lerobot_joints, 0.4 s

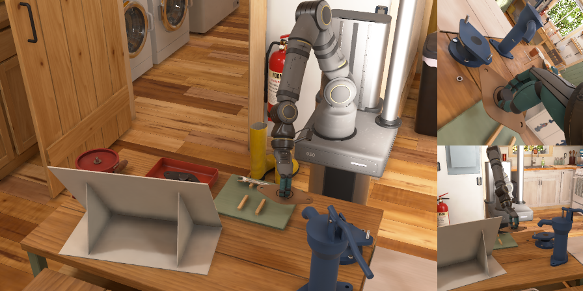R joints 70 18 57 129 31 12 -66, 452 -42 114, 0 0 -100, 95 31 0, 25, tips 13 20 104, 17 58 106, 3 57 105. Torso joints 565. Base. Camera 1646 312 1035, -77 -36 -53, -41 91 -2
{"j1.pos": 69.8, "j2.pos": 18.2, "j3.pos": 56.6, "j4.pos": 129.2, "j5.pos": 30.9, "j6.pos": 11.6, "j7.pos": -65.8, "grip.pos": 31, "thumb_x.pos": 12.6, "thumb_y.pos": 19.9, "thumb_z.pos": 104.4, "index_x.pos": 17.4, "index_y.pos": 58.1, "index_z.pos": 105.6, "middle_x.pos": 3.0, "middle_y.pos": 57.1, "middle_z.pos": 105.4, "t1.pos": 564.8, "forward.pos": 0.0, "left.pos": 0.0, "turn_left.pos": 0.0}

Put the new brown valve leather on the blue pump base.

{"j1.pos": 56.5, "j2.pos": 11.4, "j3.pos": 53.1, "j4.pos": 129.5, "j5.pos": 30.8, "j6.pos": 11.1, "j7.pos": -53.7, "grip.pos": 13, "thumb_x.pos": 14.4, "thumb_y.pos": 39.0, "thumb_z.pos": 99.3, "index_x.pos": 16.8, "index_y.pos": 45.2, "index_z.pos": 102.2, "middle_x.pos": 4.0, "middle_y.pos": 50.8, "middle_z.pos": 103.3, "t1.pos": 564.9, "forward.pos": 0.0, "left.pos": -0.1, "turn_left.pos": 0.0}
